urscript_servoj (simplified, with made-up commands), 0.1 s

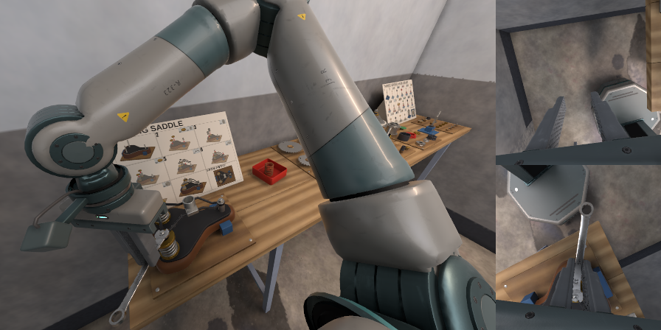R joints 131 15 -110 125 -58 64 139, 393 -12 135, -1 -1 -100, 69 72 -1, 13. L joints 109 50 -86 108 108 -103 53, 543 279 183, -1 0 -100, -14 -99 0, 44. Torso joints 574. Base. Head -38 35. Camera 124 -53 487, 64 -51 -57, -62 -79 0
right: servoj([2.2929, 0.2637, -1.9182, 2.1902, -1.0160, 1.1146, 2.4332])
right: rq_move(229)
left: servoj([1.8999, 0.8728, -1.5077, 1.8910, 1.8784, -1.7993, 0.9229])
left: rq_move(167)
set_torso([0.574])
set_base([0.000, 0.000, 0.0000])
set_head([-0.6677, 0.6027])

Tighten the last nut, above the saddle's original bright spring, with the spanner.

right: servoj([2.2922, 0.2677, -1.9169, 2.1929, -1.0204, 1.1122, 2.4290])
right: rq_move(255)
set_base([0.000, 0.000, -0.0003])
set_head([-0.6667, 0.6027])
